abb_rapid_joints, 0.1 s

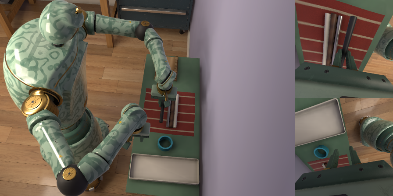R joints 115 56 -100 123 -114 98 -54, 450 -215 106, 0 8 -100, -100 0 0, 33. L joints 97 10 -87 81 118 -110 16, 544 3 52, 0 0 -100, -100 1 0, 15. Torso joints 203. Base. Camera 555 -717 1133, -7 57 -82, 99 12 0
T_ROB_R: MoveAbsJ [115.1,55.9,-99.6,122.8,-113.5,98.2,-54.1], vmax, fine, tool0;
T_ROB_R: g_MoveTo 33.0;
T_ROB_L: MoveAbsJ [97.5,9.6,-87.3,80.5,118.2,-110.2,15.9], vmax, fine, tool0;
T_ROB_L: g_MoveTo 14.6;
Set_torso [203.3];
Set_base [0.0,0.0,0.0];

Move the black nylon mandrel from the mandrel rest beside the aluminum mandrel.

T_ROB_L: MoveAbsJ [95.5,9.2,-87.6,79.6,115.7,-108.8,14.8], vmax, fine, tool0;
T_ROB_L: g_MoveTo 0.0;
Set_base [0.2,-0.2,0.0];
